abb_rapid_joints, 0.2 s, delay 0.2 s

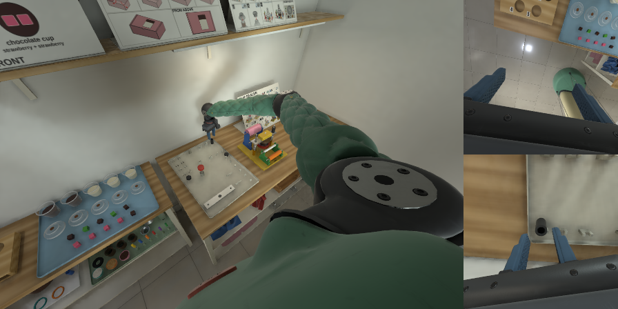R joints 70 45 -94 64 -95 67 2, 906 -472 73, 0 0 -100, -31 95 0, 38. L joints -7 108 12 105 109 -90 18, 625 635 593, 0 0 -100, 0 -100 0, 110. Torso joints 851. Base. Head -38 47. Camera 126 -47 830, 54 -42 -73, -61 -79 1
T_ROB_R: MoveAbsJ [70.2,45.1,-94.0,64.0,-95.1,67.3,2.4], vmax, fine, tool0;
T_ROB_R: g_MoveTo 37.8;
T_ROB_L: MoveAbsJ [-6.6,108.3,12.2,104.8,108.8,-89.9,17.8], vmax, fine, tool0;
T_ROB_L: g_MoveTo 110.0;
Set_torso [851.3];
Set_base [0.0,0.0,0.0];
Set_head [-37.6,46.9];

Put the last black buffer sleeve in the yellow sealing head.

T_ROB_R: MoveAbsJ [67.6,43.2,-93.9,60.4,-95.2,64.8,1.0], vmax, fine, tool0;
Set_head [-37.5,46.9];
